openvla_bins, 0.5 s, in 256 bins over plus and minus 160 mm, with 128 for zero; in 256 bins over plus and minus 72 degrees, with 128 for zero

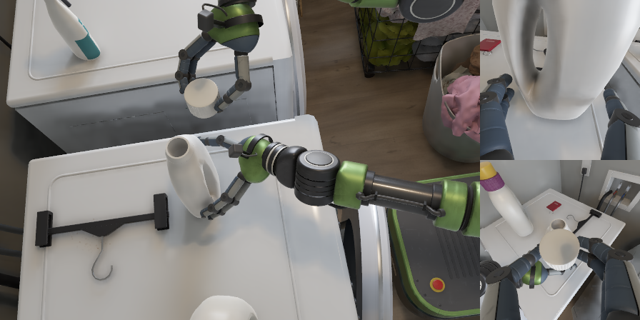R -58 -109 738, -41 84 34, -80 -51 31, 47, tips 0 -33 145, 12 32 146, -12 31 146. L -67 31 892, -85 29 44, -12 -91 39, 126, tips 0 78 144, 12 -78 144, -12 -78 144. Camera 1885, -11 -38 -92

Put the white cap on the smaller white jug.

129 128 128 128 128 128 66 128 128 128 128 128 128 128 128 128 120 130 130 128 128 128 255 128 129 128 128 130 130 128 133 130
